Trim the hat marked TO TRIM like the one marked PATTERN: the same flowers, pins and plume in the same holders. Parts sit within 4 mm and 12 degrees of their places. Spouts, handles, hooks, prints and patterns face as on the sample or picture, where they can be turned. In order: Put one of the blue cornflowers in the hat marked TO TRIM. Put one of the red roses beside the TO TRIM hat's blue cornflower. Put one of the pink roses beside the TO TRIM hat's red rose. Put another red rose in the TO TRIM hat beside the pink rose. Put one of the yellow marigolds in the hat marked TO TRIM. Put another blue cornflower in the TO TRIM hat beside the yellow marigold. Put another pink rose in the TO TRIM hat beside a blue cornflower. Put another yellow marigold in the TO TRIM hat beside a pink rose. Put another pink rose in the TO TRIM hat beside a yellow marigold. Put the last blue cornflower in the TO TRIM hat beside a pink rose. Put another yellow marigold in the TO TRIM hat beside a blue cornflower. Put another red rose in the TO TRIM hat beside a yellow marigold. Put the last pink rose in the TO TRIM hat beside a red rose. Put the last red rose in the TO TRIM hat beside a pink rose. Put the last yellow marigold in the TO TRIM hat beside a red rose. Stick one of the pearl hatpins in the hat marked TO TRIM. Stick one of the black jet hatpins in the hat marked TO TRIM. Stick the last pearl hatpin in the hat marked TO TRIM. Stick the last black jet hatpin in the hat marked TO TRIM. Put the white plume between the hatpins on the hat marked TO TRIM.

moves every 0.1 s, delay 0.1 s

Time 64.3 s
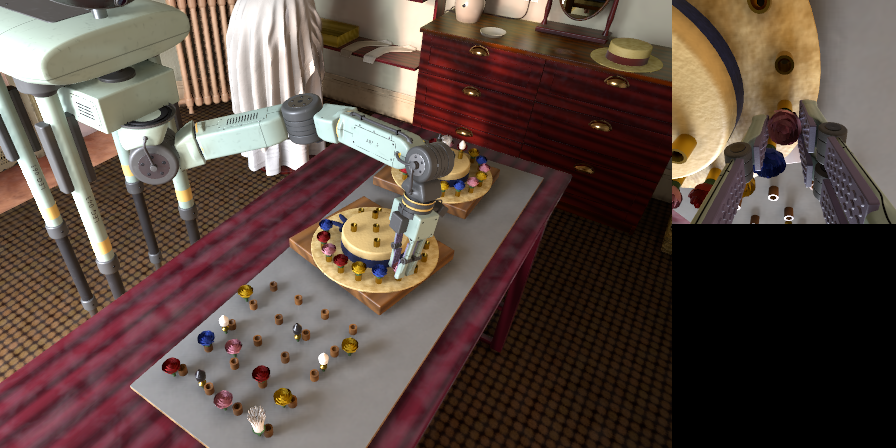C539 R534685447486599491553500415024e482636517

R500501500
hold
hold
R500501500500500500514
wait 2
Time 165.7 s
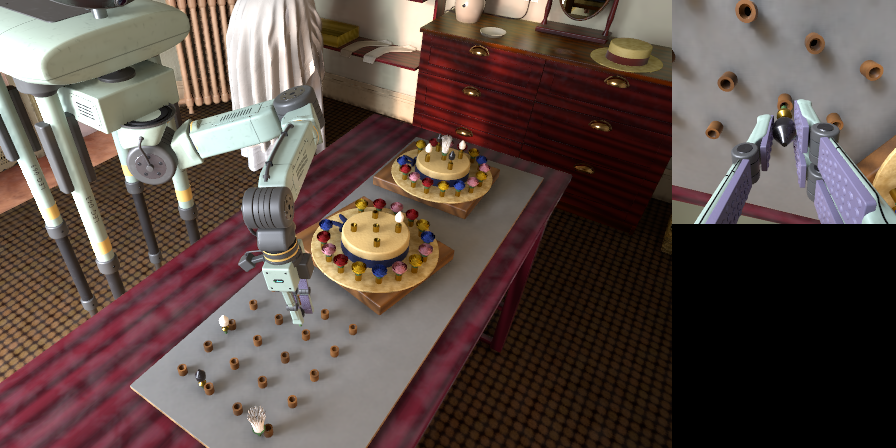C539 R484681416517599497520500598017e479625509

R524481542e495494541
R525485544e494497542
R525487543e493499539
R525488542e492500537
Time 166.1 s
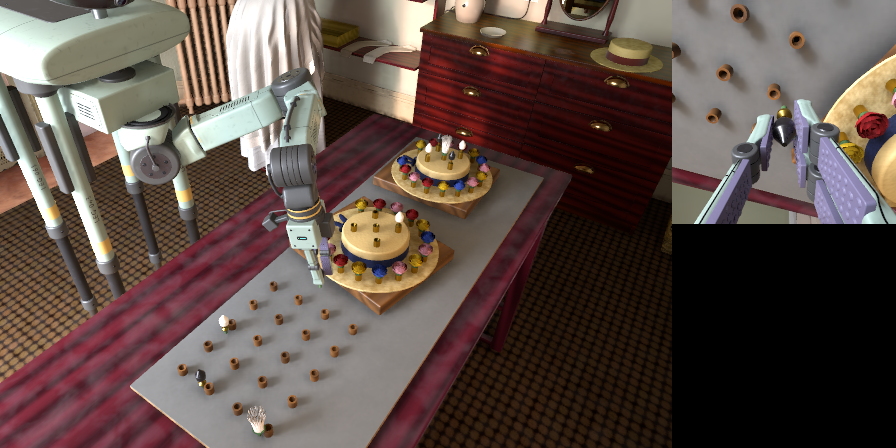C539 R494674435517599496520500598017e476624527

R525488544e490501537
R524488543e489501534
R525487544e488501533
R526487544e488501529
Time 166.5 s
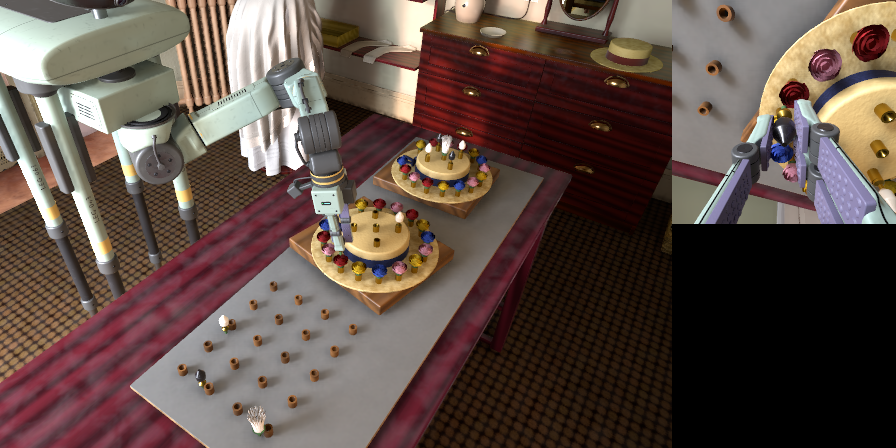C539 R505669454516599496520500598017e471624542

R526487544e487502528
R525488543e487502525
R524489542e488502522
R523491540e489502519
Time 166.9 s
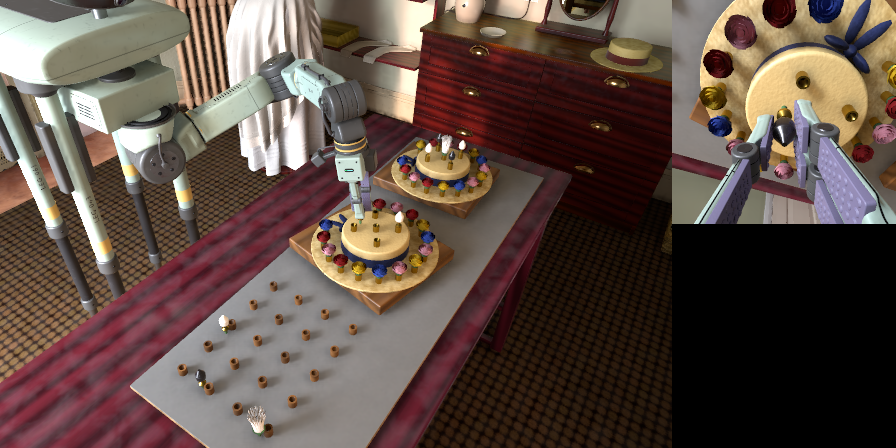C539 R516663474516599496520500598017e465625554

R520494535e490501516
R516498528
R510502518
R506505509
